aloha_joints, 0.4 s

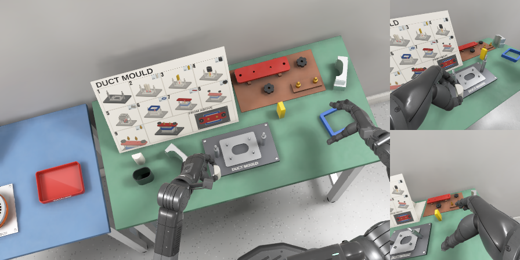R joints -13 28 35 134 48 -74 55, 380 -363 180, 47 57 -67, 77 -64 0, 96, tips 15 -12 123, 21 106 124, 4 106 125, -13 107 122, -28 104 102. L joints 32 20 -32 106 50 -74 29, 452 9 118, -20 -47 -86, -91 41 -1, 16, tips 15 -24 125, 15 -65 126, 6 -45 62, -10 -42 56, -22 -42 51. Torso joints 364. Base. Camera 45 136 1641, 34 -9 -94, -49 -87 -10
[0.560, 0.348, -0.557, 1.845, 0.871, -1.297, 0.509, 0.17, 0.015, -0.024, 0.125, 0.015, -0.065, 0.126, 0.006, -0.045, 0.062, -0.010, -0.042, 0.056, -0.022, -0.042, 0.051, -0.220, 0.483, 0.613, 2.335, 0.844, -1.288, 0.957, 1.00, 0.015, -0.012, 0.123, 0.021, 0.106, 0.124, 0.004, 0.106, 0.125, -0.013, 0.107, 0.122, -0.028, 0.104, 0.102, 0.364, 0.000, 0.000, 0.000]

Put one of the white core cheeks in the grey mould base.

[0.748, 0.142, -0.793, 1.651, 0.643, -1.219, 0.818, 0.01, 0.017, -0.045, 0.119, 0.018, -0.046, 0.120, 0.006, -0.045, 0.062, -0.011, -0.042, 0.057, -0.021, -0.042, 0.051, -0.222, 0.481, 0.612, 2.335, 0.842, -1.285, 0.955, 1.00, 0.015, -0.012, 0.123, 0.021, 0.106, 0.124, 0.004, 0.106, 0.125, -0.013, 0.107, 0.122, -0.028, 0.104, 0.102, 0.366, 0.000, 0.000, 0.000]
